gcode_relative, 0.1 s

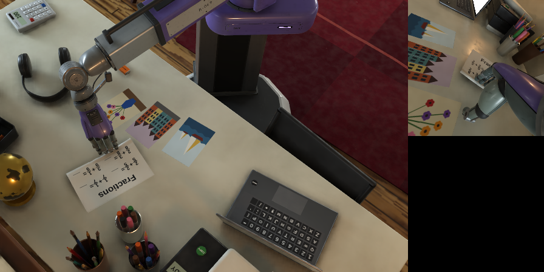R 428 -439 34, -16 2 -99, 90 42 -13, 71, tips 15 5 122, 21 90 123, 4 91 123, -12 90 119, -28 91 104. Camera 1167 -239 1264, -51 6 -86, 6 100 3

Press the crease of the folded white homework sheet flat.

G91 G1 X3.8 Y-9.5 Z-2.2 A0.0 B0.0 C0.0 S70.6
